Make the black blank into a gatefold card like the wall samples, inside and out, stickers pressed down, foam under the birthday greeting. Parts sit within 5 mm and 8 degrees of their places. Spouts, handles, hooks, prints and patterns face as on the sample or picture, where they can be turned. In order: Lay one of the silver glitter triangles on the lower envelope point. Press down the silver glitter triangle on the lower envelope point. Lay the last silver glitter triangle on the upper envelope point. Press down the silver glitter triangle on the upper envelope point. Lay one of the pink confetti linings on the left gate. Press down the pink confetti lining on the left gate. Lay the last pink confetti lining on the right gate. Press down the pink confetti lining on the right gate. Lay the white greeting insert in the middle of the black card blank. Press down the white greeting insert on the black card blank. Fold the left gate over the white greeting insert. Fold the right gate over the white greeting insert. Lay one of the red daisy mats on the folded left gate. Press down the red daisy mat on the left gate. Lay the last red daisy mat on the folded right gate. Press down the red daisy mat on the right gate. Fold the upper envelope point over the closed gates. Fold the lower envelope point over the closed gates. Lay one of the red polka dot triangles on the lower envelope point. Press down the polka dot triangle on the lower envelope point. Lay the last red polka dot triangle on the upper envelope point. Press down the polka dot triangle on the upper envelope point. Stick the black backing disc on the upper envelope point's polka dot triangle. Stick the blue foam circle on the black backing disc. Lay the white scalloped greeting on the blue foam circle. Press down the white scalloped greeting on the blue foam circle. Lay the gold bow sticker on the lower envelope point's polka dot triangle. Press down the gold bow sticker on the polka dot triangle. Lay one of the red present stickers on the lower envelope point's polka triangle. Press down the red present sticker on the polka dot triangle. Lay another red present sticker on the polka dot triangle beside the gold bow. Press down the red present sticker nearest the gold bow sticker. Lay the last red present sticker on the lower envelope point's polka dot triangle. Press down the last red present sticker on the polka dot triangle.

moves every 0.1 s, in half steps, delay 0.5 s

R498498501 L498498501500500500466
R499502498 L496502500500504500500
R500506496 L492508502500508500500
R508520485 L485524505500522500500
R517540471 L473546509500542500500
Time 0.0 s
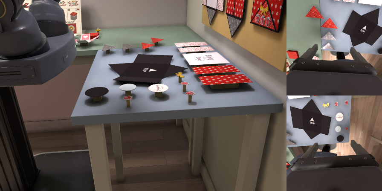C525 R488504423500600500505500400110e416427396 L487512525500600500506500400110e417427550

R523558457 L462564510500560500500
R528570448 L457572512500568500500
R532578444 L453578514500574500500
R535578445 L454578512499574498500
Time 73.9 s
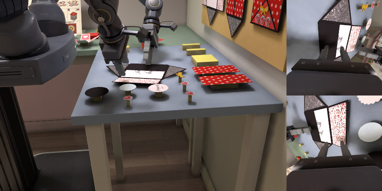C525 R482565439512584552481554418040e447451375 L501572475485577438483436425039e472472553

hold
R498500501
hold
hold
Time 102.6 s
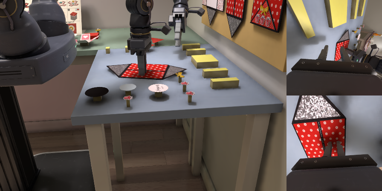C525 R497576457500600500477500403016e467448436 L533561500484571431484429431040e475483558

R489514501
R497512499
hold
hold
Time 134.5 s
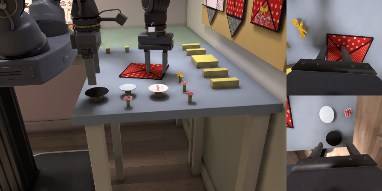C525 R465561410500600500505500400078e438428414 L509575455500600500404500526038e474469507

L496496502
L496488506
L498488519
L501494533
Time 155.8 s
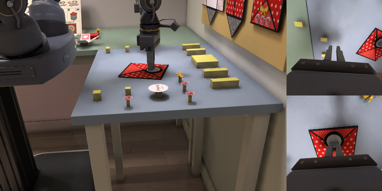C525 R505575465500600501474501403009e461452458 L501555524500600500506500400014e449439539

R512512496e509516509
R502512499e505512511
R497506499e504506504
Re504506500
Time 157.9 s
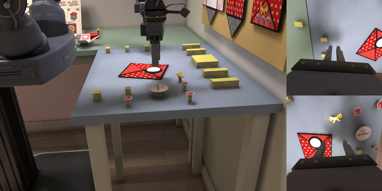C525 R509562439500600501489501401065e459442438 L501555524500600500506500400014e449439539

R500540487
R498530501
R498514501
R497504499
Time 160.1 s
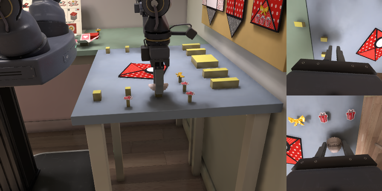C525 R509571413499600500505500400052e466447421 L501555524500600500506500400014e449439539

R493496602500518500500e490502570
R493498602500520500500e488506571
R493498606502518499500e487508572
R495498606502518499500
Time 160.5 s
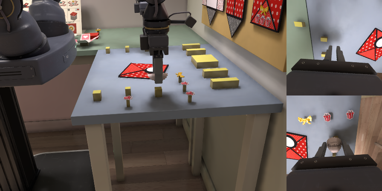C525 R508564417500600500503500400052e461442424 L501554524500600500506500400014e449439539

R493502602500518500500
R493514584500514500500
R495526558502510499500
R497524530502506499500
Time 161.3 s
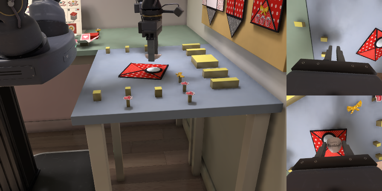C525 R507564461500600499477499403052e456445455 L501555524500600500506500400014e450439539

hold
R499504498
R499510498
R499522498
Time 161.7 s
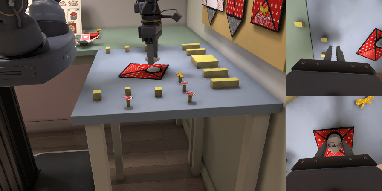C525 R507568465500600500474500403052e458448458 L501555524500600500506500400014e450439539

R499528498
R499524498
R499512498500500500513
R499504498
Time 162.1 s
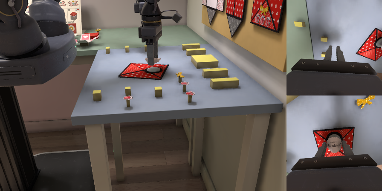C525 R507569465500600500474500403052e458448458 L501555524500600500506500400014e450439539

hold
hold
hold
hold
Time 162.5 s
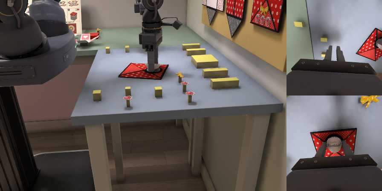C525 R507574465500600500474500403052e461452459 L501555524500600500506500400014e450439539

hold
hold
R497494499
R496492500
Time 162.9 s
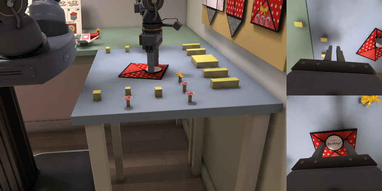C525 R507575464500600500474500403065e461452459 L501555524500600500506500400014e450439539

R489494501
R484496504
R487498502
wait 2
R500498500500500500460
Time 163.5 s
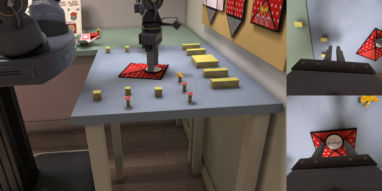C525 R507574465500600500474500403065e461452459 L501555524500600500506500400014e450439539

R500498500500500500460
R497498499500500500460
hold
R497498499500500500460
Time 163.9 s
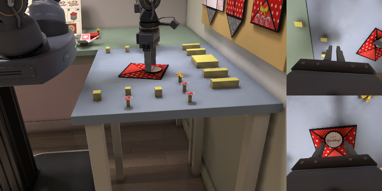C525 R505574465500600500474500403065e460451459 L501555524500600500506500400014e450439539

R499500498500500500469
hold
hold
R498498501
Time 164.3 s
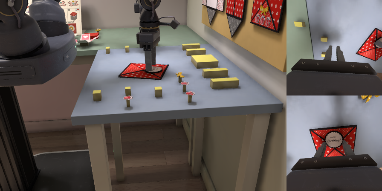C525 R505573465500600500474500403048e460451459 L501555524500600500506500400014e450439539

hold
hold
R499508498
R499516498
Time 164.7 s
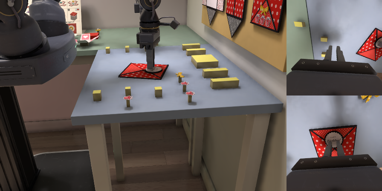C525 R505574465500600500474500403010e460451459 L501555524500600500506500400014e450439539

hold
hold
R497496499
R501490497
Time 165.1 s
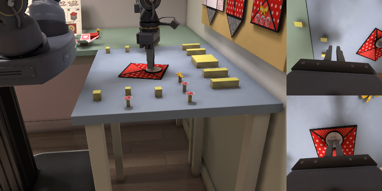C525 R505574465500600500474500403010e460451459 L501555524500600500506500400014e450439539

R515488495
R528494493
R519508493
R504516496
R500510500
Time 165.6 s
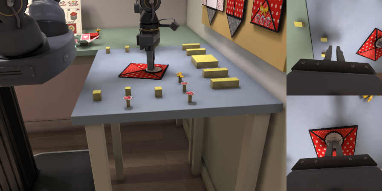C525 R505575465500600500474500403010e460452459 L501555524500600500506500400014e450439539

hold
hold
hold
R498500501
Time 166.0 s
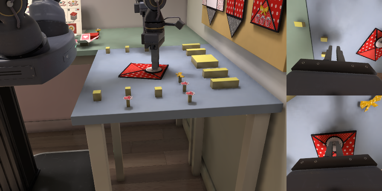C525 R509574464500600500474500403010e462453458 L501555524500600500506500400014e450439539

R499490498
R502462495501498497500
R506436486501494497540
R525438461500486500540
R545454433500478500540
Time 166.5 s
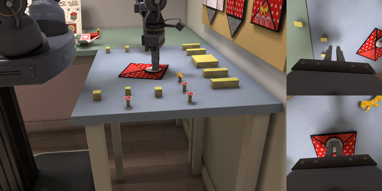C525 R509575464500600500474500403009e463453458 L501555524500600500506500400014e450439539

R556476416500474500540
R559494412500472500535
R556510419500472500500e543528452
R546520430500476500500
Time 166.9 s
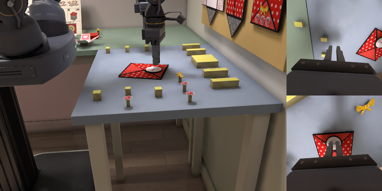C525 R510568463501600500476501403010e459449456 L501555524500600500506500400014e450439539

R526534458500486500500
R507542487
R498534501499500498500
R499516503
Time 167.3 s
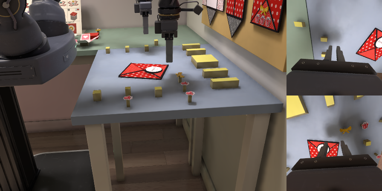C525 R521562446500600500495500400049e465448443 L501555524500600500506500400014e450439539

R498506501
hold
hold
hold
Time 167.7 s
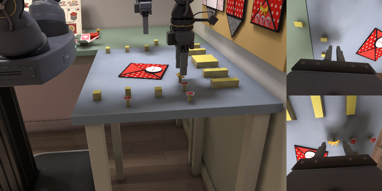C525 R528569436500600501506501400056e472455437 L501555524500600500506500400014e449439539

R497498499500500500484
hold
hold
hold
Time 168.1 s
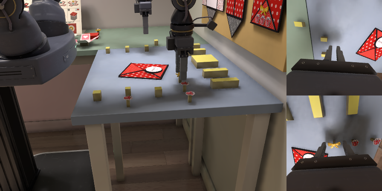C525 R528571436500600500506500400056e473456437 L501555524500600500506500400014e449439539

hold
hold
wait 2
R498494501
R498488501
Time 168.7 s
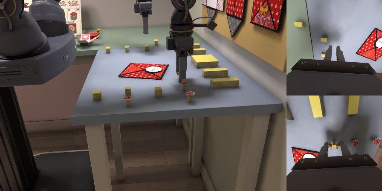C525 R528571436500600500506500400040e473456437 L501555524500600500506500400014e449439539

R498472501
R493458504500502500500
R468462525500508500500
R443474546500514500500
R428486563500518500500
R423496565498518501500
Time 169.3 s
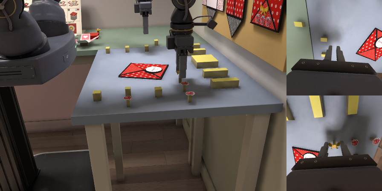C525 R528570436500600500506500400040e472455437 L501555524500600500506500400014e449439539

R423500565498520501500
R421498566500520500500
R419498567500520500500
R426502562500518500500
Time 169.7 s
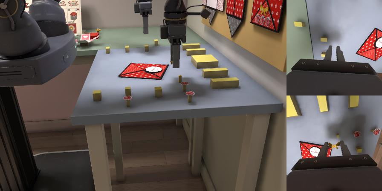C525 R522563442501600500500500400040e466448440 L501555524500600500506500400014e449439539

R442518549501514502500
R462534530501510502500
R482530513
R493516504
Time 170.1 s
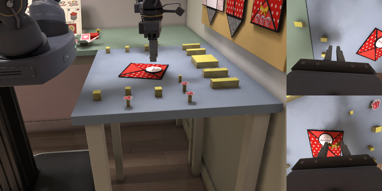C525 R505563457501600500485500401040e456443451 L501555524500600500506500400014e450439539

R498504501
hold
R499500498
hold
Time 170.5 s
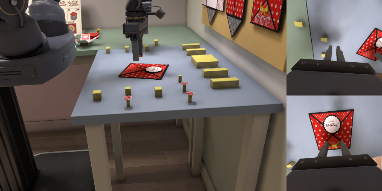C525 R493566468500600499474500403040e450443459 L501555524500600500506500400014e450439539

hold
R497504499
R497510499
R499522498e513516512
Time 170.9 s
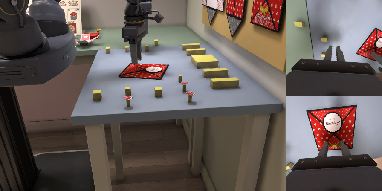C525 R492569469500600500474500403040e451444460 L501555524500600500506500400014e450439539

R500530500
R500524500
R497514499502500499511
hold
